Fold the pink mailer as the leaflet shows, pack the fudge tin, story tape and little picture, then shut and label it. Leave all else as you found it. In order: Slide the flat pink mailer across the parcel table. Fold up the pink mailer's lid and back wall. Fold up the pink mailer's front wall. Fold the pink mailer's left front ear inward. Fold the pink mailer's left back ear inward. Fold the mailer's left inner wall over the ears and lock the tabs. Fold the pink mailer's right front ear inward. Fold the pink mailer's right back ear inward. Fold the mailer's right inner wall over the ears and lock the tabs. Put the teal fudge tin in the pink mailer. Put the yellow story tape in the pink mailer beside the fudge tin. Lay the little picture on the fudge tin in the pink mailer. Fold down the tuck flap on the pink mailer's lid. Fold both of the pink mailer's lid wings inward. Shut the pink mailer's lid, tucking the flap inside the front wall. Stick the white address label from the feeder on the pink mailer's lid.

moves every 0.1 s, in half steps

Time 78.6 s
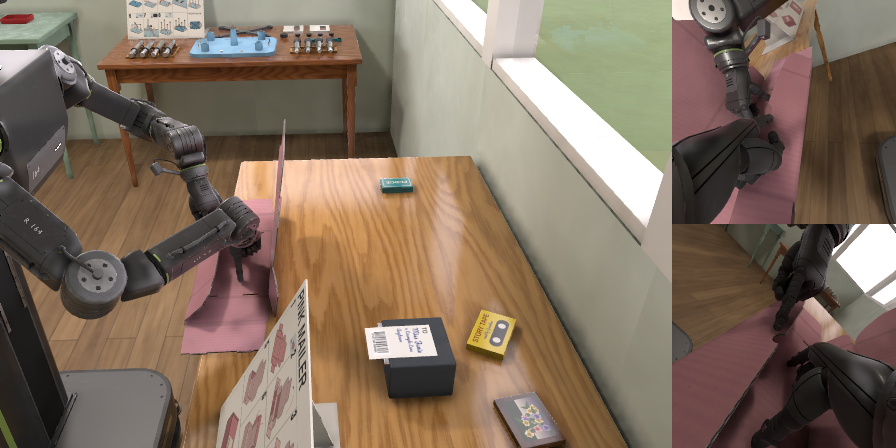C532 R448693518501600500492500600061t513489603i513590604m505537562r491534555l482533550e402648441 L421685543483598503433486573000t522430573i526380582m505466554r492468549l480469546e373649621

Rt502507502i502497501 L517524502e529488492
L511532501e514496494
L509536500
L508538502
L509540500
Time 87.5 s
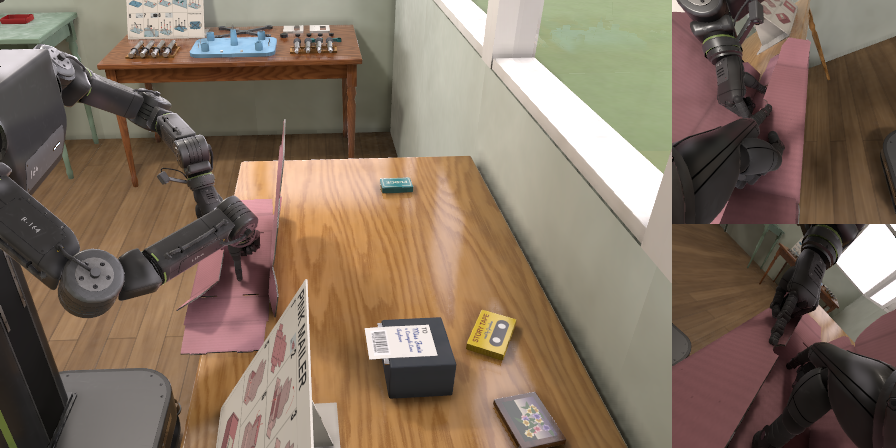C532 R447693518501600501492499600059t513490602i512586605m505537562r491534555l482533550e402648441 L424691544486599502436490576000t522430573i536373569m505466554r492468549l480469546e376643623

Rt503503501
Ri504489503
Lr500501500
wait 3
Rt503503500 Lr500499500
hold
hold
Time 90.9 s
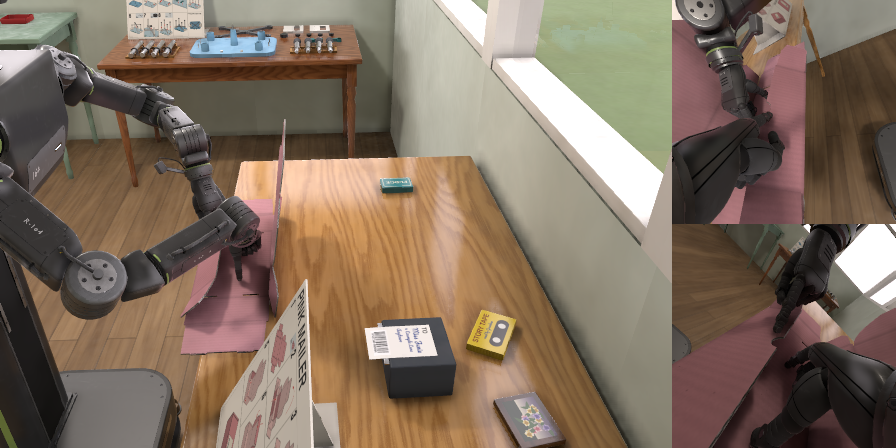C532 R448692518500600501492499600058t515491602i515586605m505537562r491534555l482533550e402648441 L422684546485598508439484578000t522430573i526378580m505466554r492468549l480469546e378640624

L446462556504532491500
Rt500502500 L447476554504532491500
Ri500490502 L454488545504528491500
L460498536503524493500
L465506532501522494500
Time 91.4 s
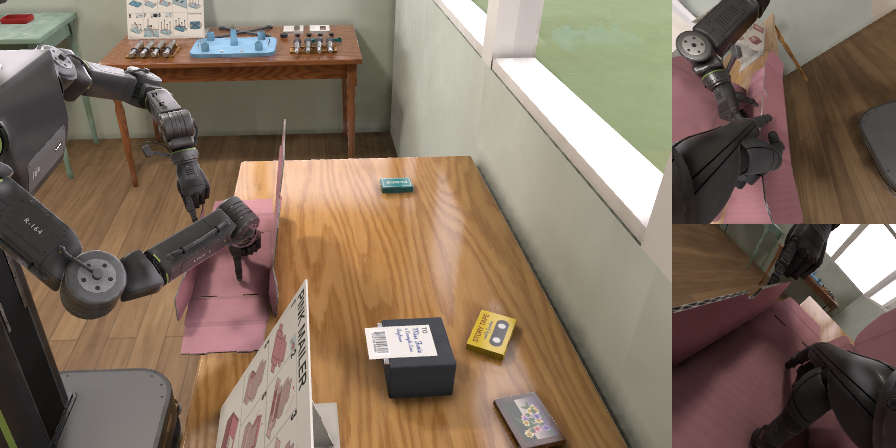C532 R448692518500600501492499600058t515491602i514586605m505537562r491534555l482533550e402648441 L412680556494599512455486588000t522430573i523379581m505466554r492468549l480469546e369631635

L473506523500518496500
L485504513
Rt500502501i500490502
hold
hold
Ri500490502
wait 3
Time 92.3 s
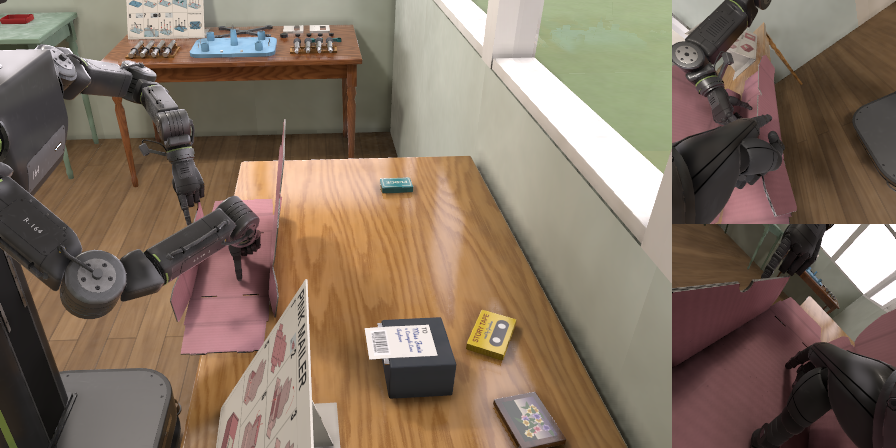C532 R448692518500600501492499600058t514491603i513585605m505537562r491534555l482533550e402648441 L410681559496599513460487591000t522430573i523379581m505466554r492468549l480469546e365629637

L500502496
hold
hold
Ri500490502
hold
Rt500503500
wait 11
Rt499503501
hold
hold
hold
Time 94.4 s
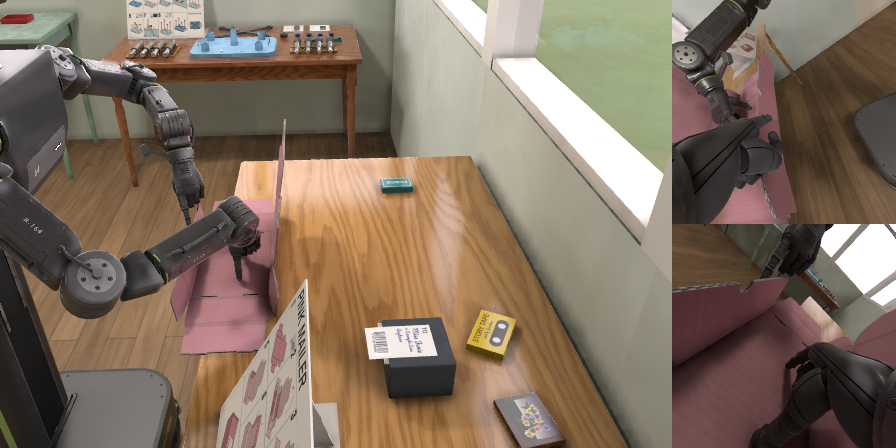C532 R448692518500600501492499600058t514491602i513585605m505537562r491534555l482533550e402648441 L410681558496599513460487591000t522430573i523379581m505466554r492468549l480469546e365629637

L497502534507504499500
L496506569512510497500
L493510597515514496500
Ri499490502 L492510605517516497500
L493510606517516497500
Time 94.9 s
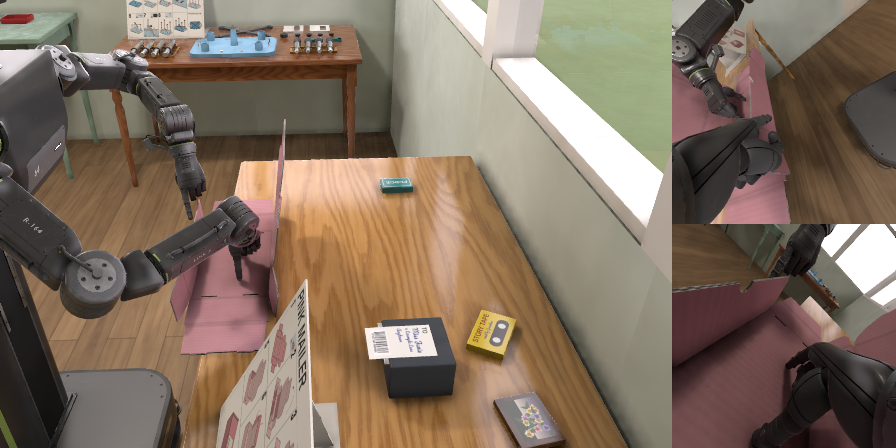C532 R448692518500600501492499600058t514491603i513585605m505537562r491534555l482533550e402648441 L409683572499598520466481592000t522430573i523379581m505466554r492468549l480469546e358621642

L498508601516514499500
Ri500490502 L521504577513512500500
L548496548511510501500
L570490520511514501500
L581486503513520502500
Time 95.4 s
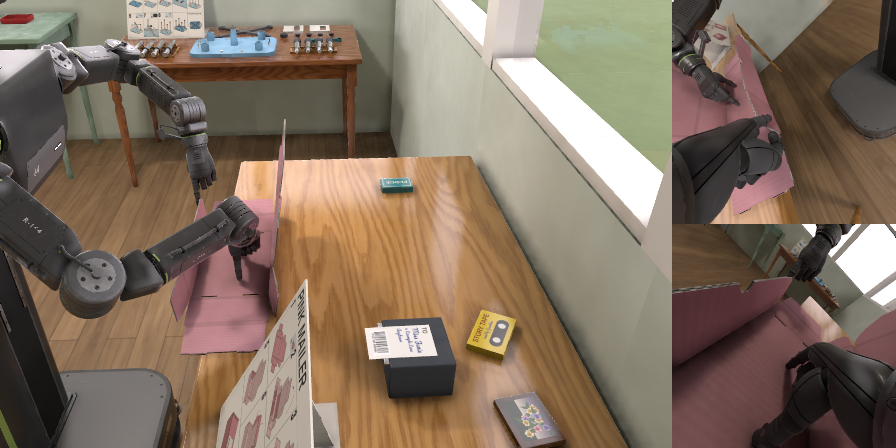C532 R448692518500600501492499600057t514491603i513585605m505537562r491534555l482533550e402648441 L414683587502596528475473593000t522430573i523379581m505466554r492468549l480469546e356617644

L582484491514526502500
L579486483514526502500
L574496471501520498500e567530466
L568506460487514496500
L556514449473508496500
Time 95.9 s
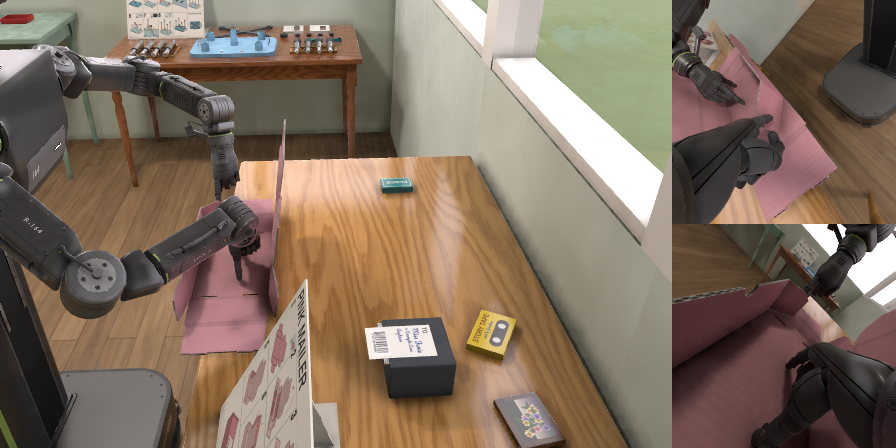C532 R448692518500600501492499600058t514491603i513585605m505537562r491534555l482533550e402648441 L431681583507595531490469595000t522430573i524380582m505466554r492468549l480469546e370625637

L543516439469506496500
L525514430470506494500
L511510423474508494500
L493508421478508496500
L479508423484510497500
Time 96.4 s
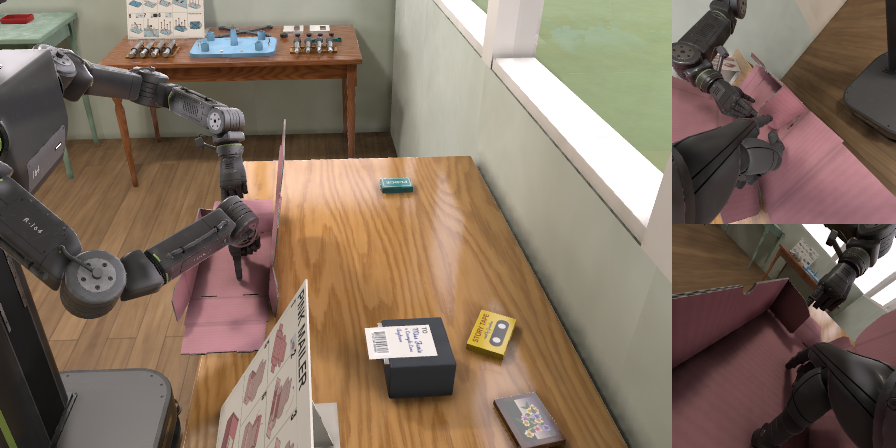C532 R448692518500600501492499600058t514491603i513585605m505537562r491534555l482533550e402648441 L436684569511599511495489599000t522430573i523380583m505466554r492468549l480469546e375631632

L461508428492510498500
L453506437500512500500
L463504458
L482502482502504501500
L516496521498496499500
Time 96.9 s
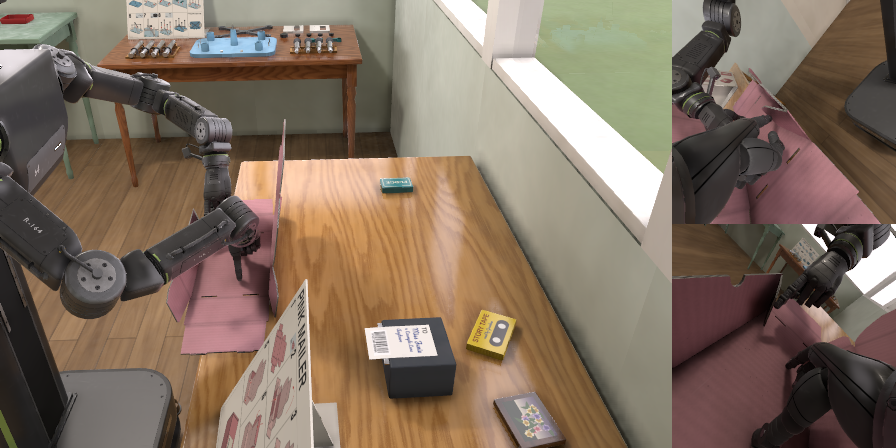C532 R448692518500600501492499600057t514491603i513586605m505537562r491534555l482533550e402648441 L429685558512599508501492600000t522430573i522380582m505466554r492468549l480469546e376634630

L541490558498488499500
L543484590508484502500
L527480600518486504500
Ri501490502 L511482574518490504500
L503488539513496502500
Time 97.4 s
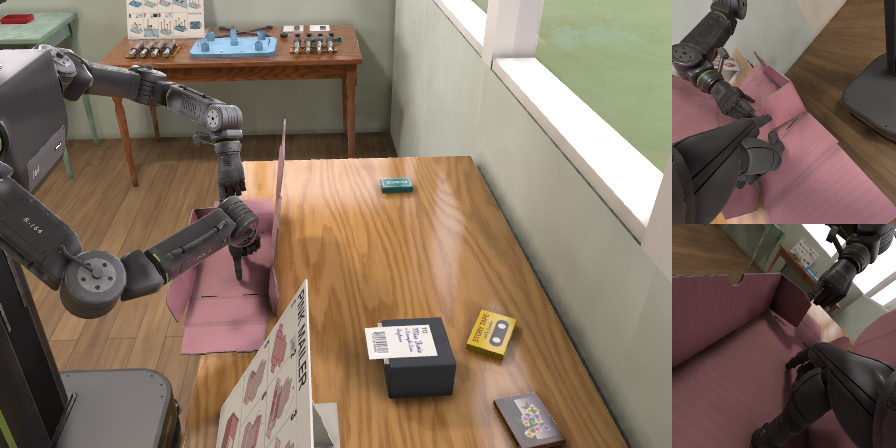C532 R448692518500600501492499600057t514491603i513585605m505537562r491534555l482533550e402648441 L435682573510598515493486599000t522430573i523379582m505466554r492468549l480469546e373629634

hold
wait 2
Ri500490502
hold
hold
Rt498503500 L522490533507508499500
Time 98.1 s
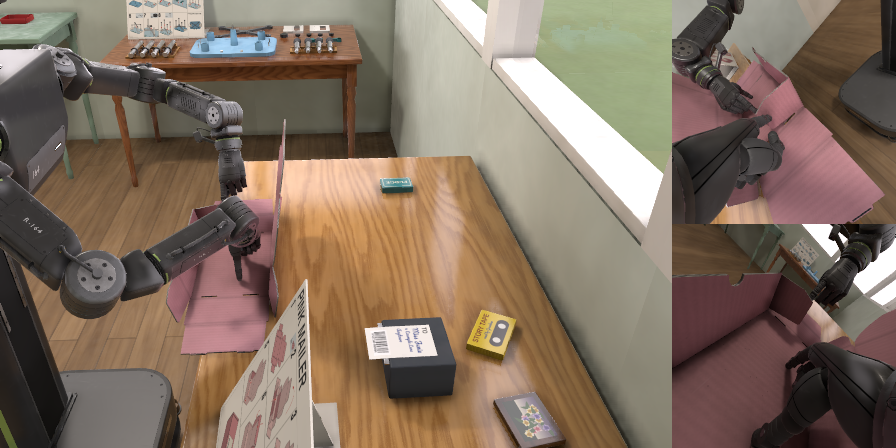C532 R448692518500600501492499600058t514491603i513586605m505537562r491534555l482533550e402648441 L435682575510598517493483598000t522430573i523379582m505466554r492468549l480469546e373628634

L546478566514514498500
L571474588518518495500e532476493
L587480586518518495500e546470487
L601490575513514495500e566468474
L613496565511510496500e576468461
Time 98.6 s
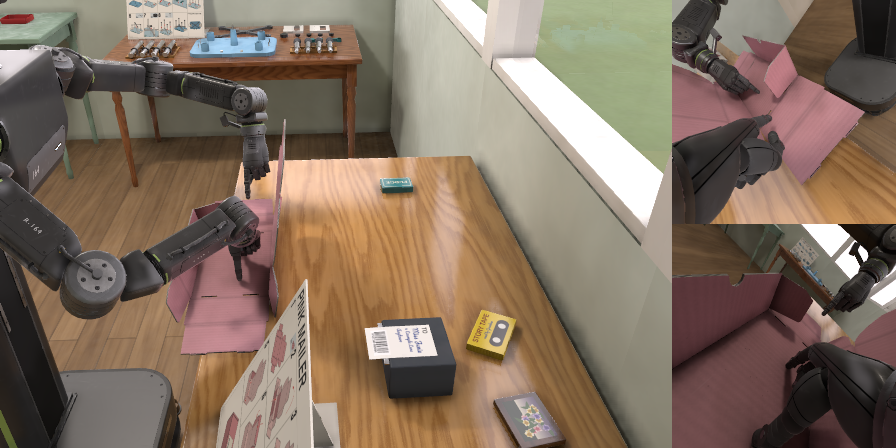C532 R448692518500600501492499600058t514491602i513586605m505537562r491534555l482533550e402648441 L451678592515595526504473596000t522430573i523379582m505466554r492468549l480469546e380624632

L619500557509508495500e587468449
L621506549509508495500e592472433
L613518519e594486416
L599530483
L559526446
